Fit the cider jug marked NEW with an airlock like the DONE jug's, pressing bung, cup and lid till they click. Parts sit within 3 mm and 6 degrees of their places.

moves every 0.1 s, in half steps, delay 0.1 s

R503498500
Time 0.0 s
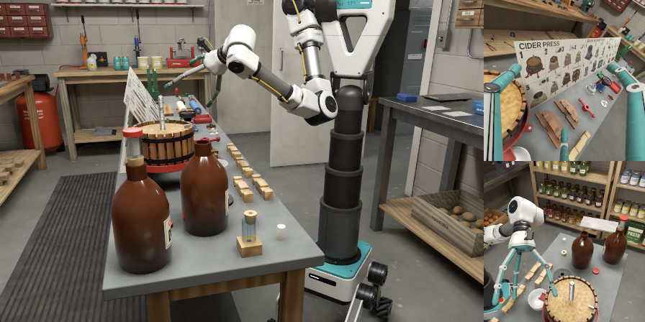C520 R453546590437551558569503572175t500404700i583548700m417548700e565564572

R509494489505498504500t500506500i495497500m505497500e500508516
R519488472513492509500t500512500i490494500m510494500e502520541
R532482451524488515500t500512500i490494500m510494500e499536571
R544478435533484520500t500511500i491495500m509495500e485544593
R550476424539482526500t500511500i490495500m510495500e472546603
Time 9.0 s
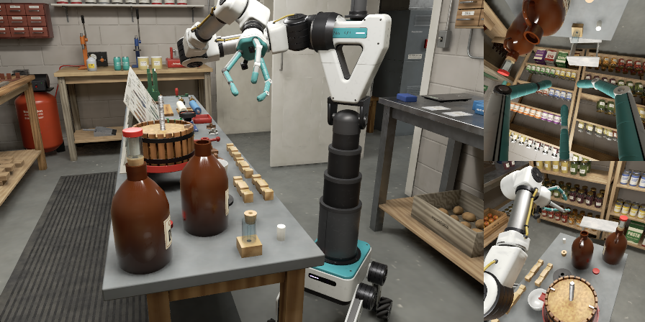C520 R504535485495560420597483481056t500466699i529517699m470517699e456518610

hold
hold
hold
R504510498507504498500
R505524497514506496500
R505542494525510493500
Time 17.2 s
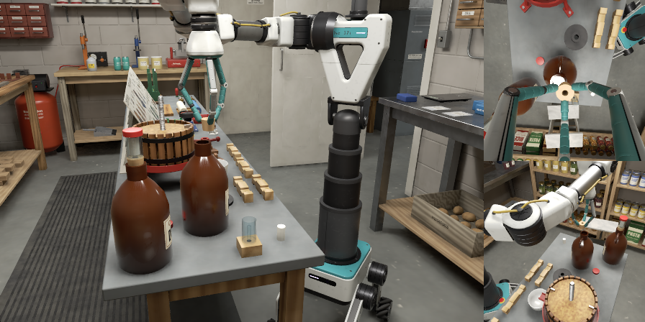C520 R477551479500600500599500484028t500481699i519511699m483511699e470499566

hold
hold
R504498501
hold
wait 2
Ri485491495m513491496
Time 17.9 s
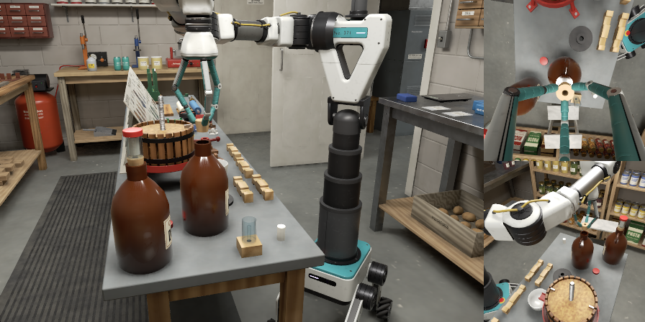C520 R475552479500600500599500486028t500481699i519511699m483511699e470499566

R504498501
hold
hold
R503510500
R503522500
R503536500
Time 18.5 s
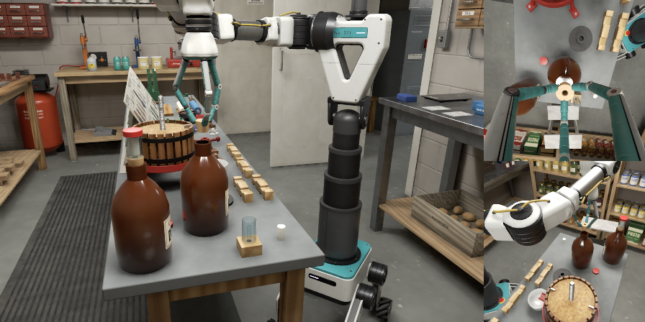C520 R475552479500600500599500486028t500481699i518511699m482510699e470499566

R503542500
R503544500
R502540501
R502530501
R502522501
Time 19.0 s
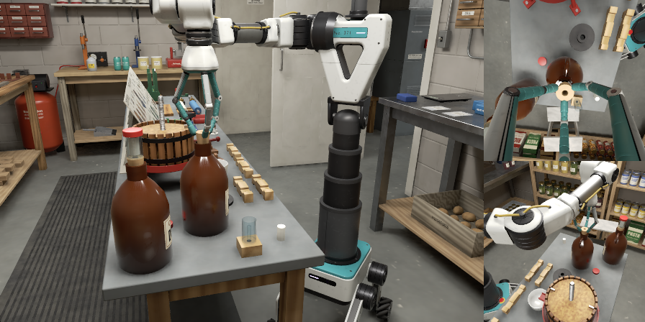C520 R475560479500600500599501486028t500481699i518511699m482510699e469503566

R504516501
R504512501
R504514501t500512496i484489494m516491494
R503514500t500515495i482488493m518491493
Rt500517495i480487492m520490493
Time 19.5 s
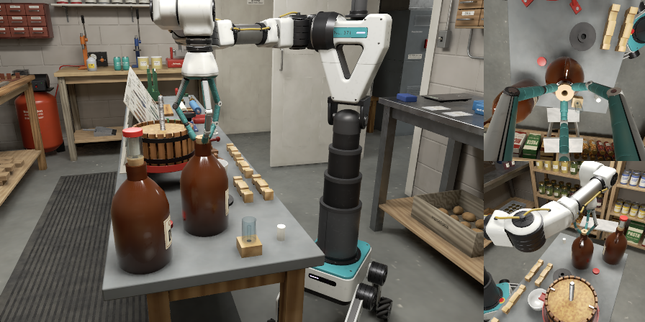C520 R474562479500600500599500486028t500480699i518510699m482509699e469504566

hold
R503506500i480488493m519490494
R503500500
R503494500
R503492500
R504492501
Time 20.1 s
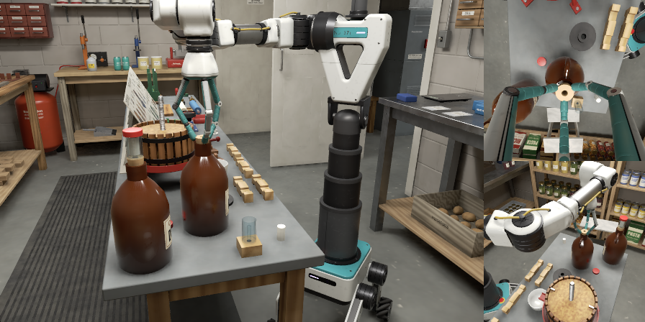C520 R474562479500600500599500486027t500480699i518510699m483510699e469504566

hold
hold
hold
hold
R504496501t500508498i490493497m510494497
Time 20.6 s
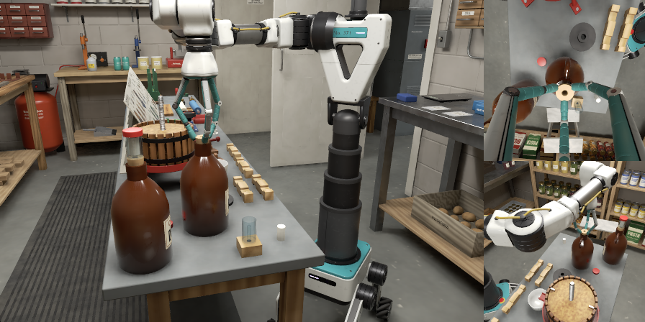C520 R474562479500600500599500486028t500480699i518511699m483510699e469504566

R504498501t500500499i499500500m501500500
Rt500499500i501500500m499501500
Rt500499500i501501500m499501500
Rt500499500i502501500m498501500
Rt500498500i502501500m498501500
R503498500t500491500i507504500m493504500
R503496500t500489500i508505500m491505500
R503482500t500492500
R504468498
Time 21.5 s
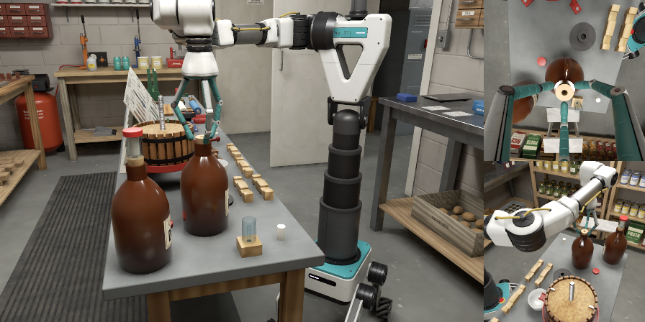C520 R475562479500600500599500486047t500470699i526515700m475514699e469504566

R517454486m499501500
R533454471
R557476446
R575506425
R582544418
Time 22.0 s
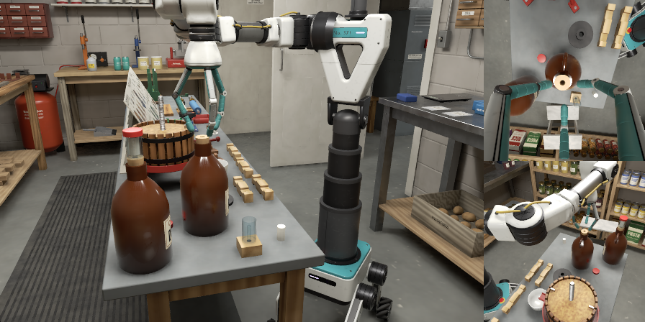C520 R478556475500600500599500486054t500467699i529517700m471517699e472501562

R581574419
R574594427
R569606433
R566612436
R565614437
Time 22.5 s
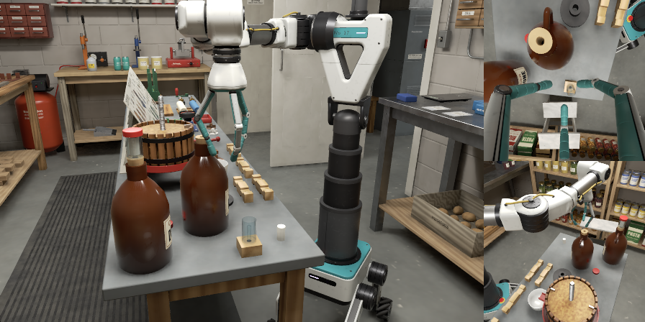C520 R492569460500600501599500486054t500467699i529517700m471517699e484505548

R558612445
R548604454
R532592469
R519576484
R511550494
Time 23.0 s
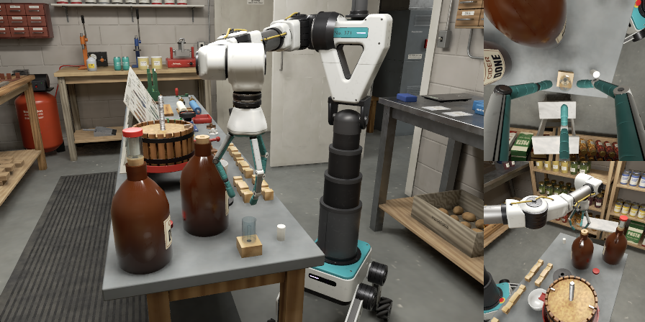C520 R502590450500600501599500486054t500467699i529517700m471517699e497515539

hold
hold
hold
hold
hold
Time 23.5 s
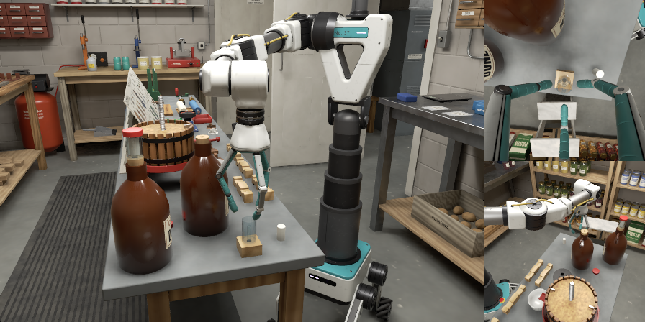C520 R503597449500600500599501486054t500467699i529517700m471517699e498518538

R502518501
R502540501
R503560503
R503570503
R503566503
R502558501
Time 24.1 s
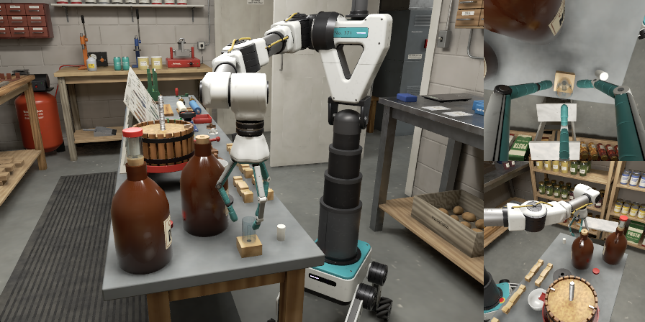C520 R503604449500600500599500486054t500467699i529517700m471517699e500521538

R502538501
R503520500
hold
hold
hold
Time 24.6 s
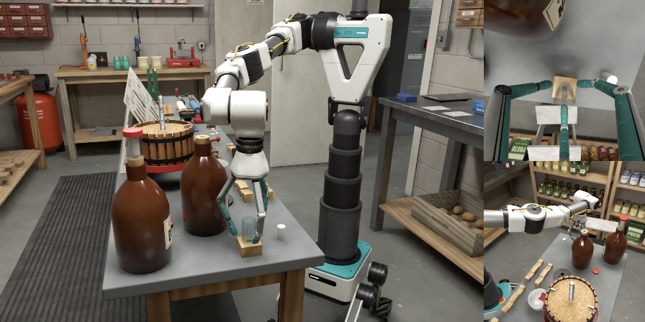C520 R503612449500600500599500486054t500467699i529517700m471517699e502525537

hold
R503500503498500499500t500502500i498498500m502499500
R503504503t500504500i496497500m504498500
Rt500504500i496497500
Rt500504500i495498500m504498500
Rt500504500i495498500m504497500
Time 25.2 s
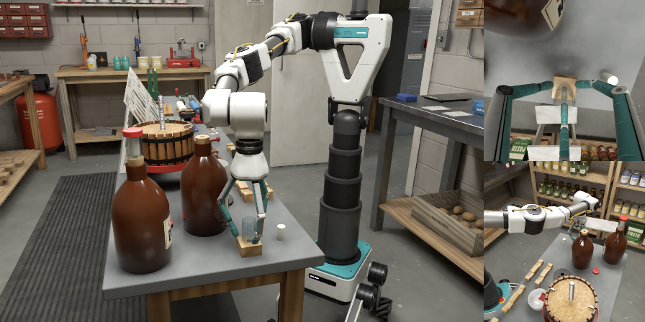C520 R503613449500600500599500486046t500470699i526514700m474515699e502526538

Rt500504500i495498500m504497500
Rt500504500i496497500m504497500
Rt500504500i496497500m504498500
Rt500504500i496497500m504498500
Rt500504500i496498500m504498500
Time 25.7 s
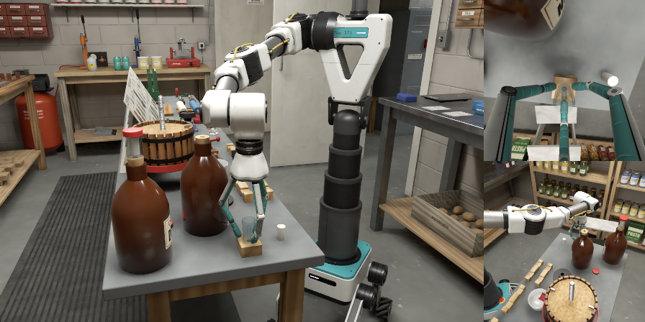C520 R503613449500600500599500486033t500477699i519511700m480511699e502526538

Rt500501500i498499500m501500500
Rt500506498i491495497m509495497
R503494503t500512496i483490493m516491494
R503490503t500516495i478487491m521488492
R503476503m521488492
R502458501i480488492
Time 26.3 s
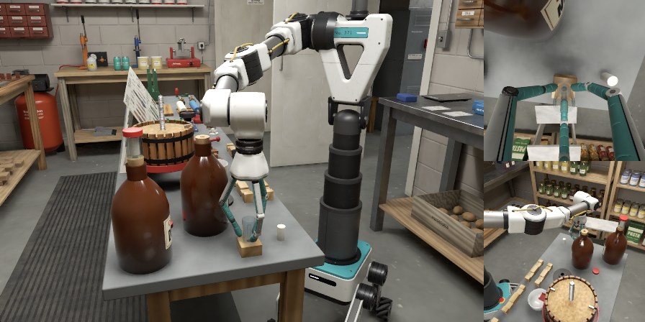C520 R503612449500600500599500486028t500479699i517510699m482510699e501525538

R500434503
R496414507
R486392519
R474380533
R464370545
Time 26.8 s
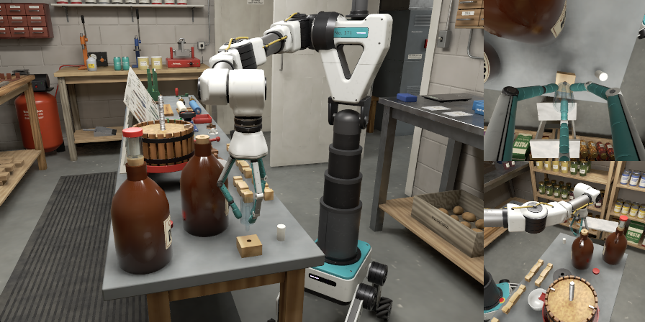C520 R502599450500600499599500486027t500480699i517510699m483510699e497520539

R458366551
R457364553
R454364553
R456364554
R452364556
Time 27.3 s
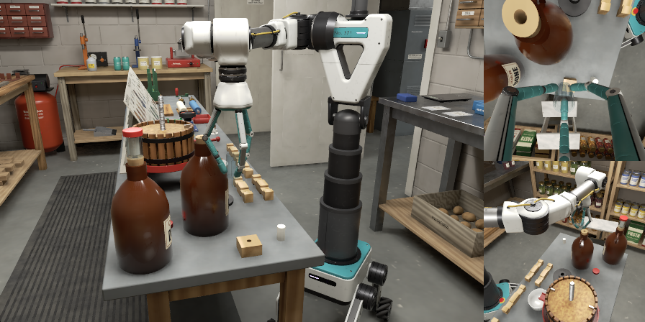C520 R493574459500600499599500486027t500479699i517510699m483510699e484509548

R448370563
R440380570
R436398574
R435416576
R445450563
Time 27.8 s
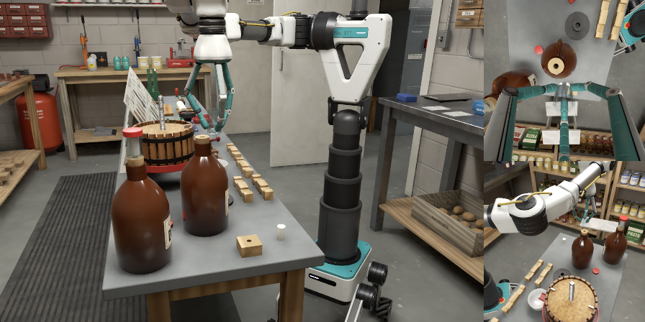C520 R480550473500600499599500486027t500479699i517510699m483510699e474497560

R460480550
R477498530
hold
hold
R503498503502500501500
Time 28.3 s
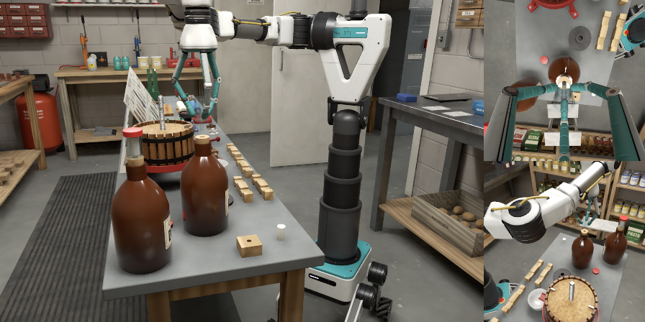C520 R475548479500600499599500486027t500479699i517510699m483510699e470496566

hold
hold
R506508500
R507520501
R507530501
R504532501
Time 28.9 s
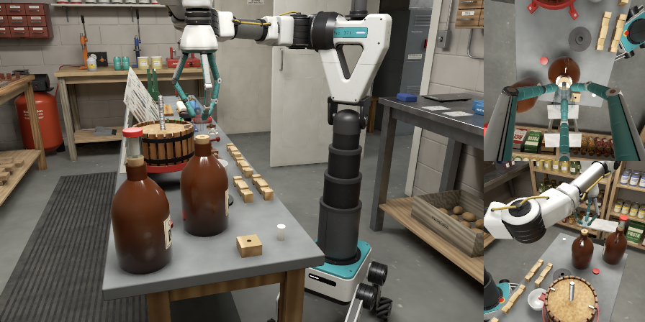C520 R475549479500600500599500486027t500479699i517510699m483510699e470497566

hold
R503512500
hold
hold
Rt500512496i484490494m517489493
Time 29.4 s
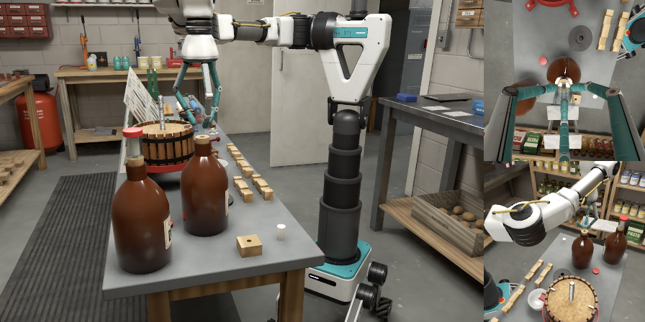C520 R475553479500600500599500486027t500479699i517510699m483510699e469499566

hold
hold
R503502503t500510497i487493496m513492495
R503510503
R503516503
R503518500m514492495
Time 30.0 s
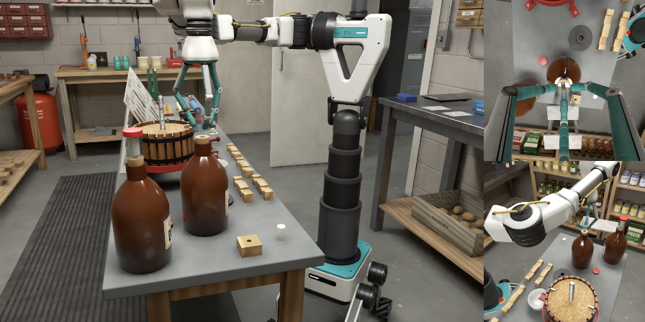C520 R475554479500600500599500486028t500479698i517510699m482509699e469499566

R503518500
R504518501
R504516501
R503512503
R504510501t500511497i486491495m515491494
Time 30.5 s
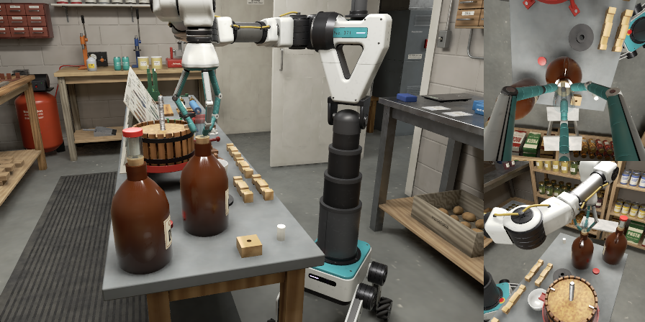C520 R475558479500600500599500486028t500479698i517510699m482509699e469501567

R504512501t500513497i484491495m517490494
Rt500515496i482490494m519489493
Rt500516495i481489493m520489492
R503504500
R503498500t500515496m520489493
R503494500
R504492501
